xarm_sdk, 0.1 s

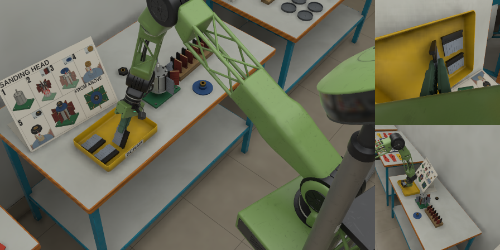R 811 283 52, -13 49 -86, -23 83 50, 5. Base. Camera -320 775 1506, 53 -38 -76, -56 -83 3
arm.set_servo_cartesian([810.6, 283.1, 51.8, 149.8, 0.0, -164.4])
arm.set_gripper_position(38)
base.move(0.0, 0.0, 0.0)

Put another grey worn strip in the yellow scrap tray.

arm.set_servo_cartesian([810.8, 283.0, 51.7, 149.9, 0.0, -164.4])
arm.set_gripper_position(152)
base.move(0.1, -0.2, 0.0)
